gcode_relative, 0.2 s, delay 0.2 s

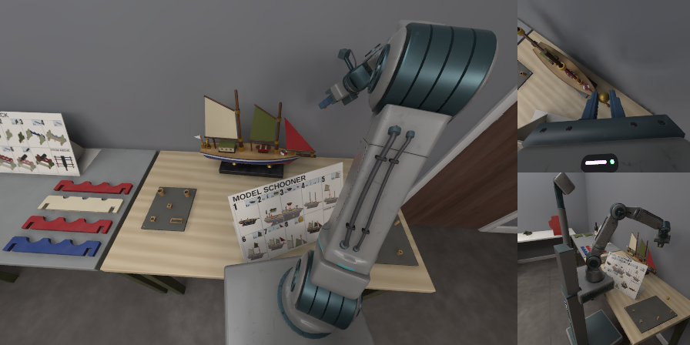R 615 -182 390, 50 28 -82, 50 -86 1, 20. Base. Head -7 51. Camera -1 140 800, 62 -8 -78, -13 -99 0

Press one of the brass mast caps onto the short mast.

G91 G1 X2.7 Y43.8 Z9.4 A-0.1 B0.0 C-0.8 S0.0
